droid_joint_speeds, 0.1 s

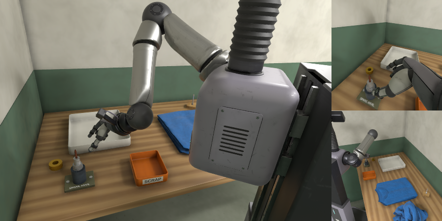R joints 125 15 38 138 39 77 23, 437 -32 152, 53 42 -74, 62 -78 0, 43, tips 12 2 104, 12 79 105, 5 37 63, -8 33 55. Torso joints 812. Base. Camera 68 414 526, 27 -86 -43, -94 -33 7

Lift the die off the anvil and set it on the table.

[-0.18, -0.11, -0.03, -0.20, -0.08, -0.02, 0.04, 0.67, 0.000, 0.056, -0.002, -0.002, -0.048, -0.002, 0.000, 0.000, 0.000, 0.000, 0.000, 0.000, 0.000, 0.000, 0.000, 0.00]
